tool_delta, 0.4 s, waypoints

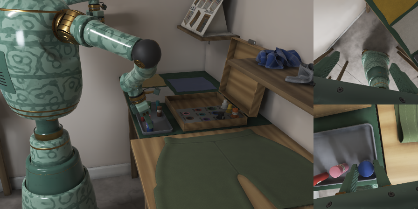R -37 587 1211, 34 94 10, 27 0 -96, 33. L -350 290 1806, 0 100 0, 72 0 -70, 110. Base. Camera 630, 0 38 92, 100 1 0

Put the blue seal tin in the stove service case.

R500500500500500500494 L500500500 B500500500
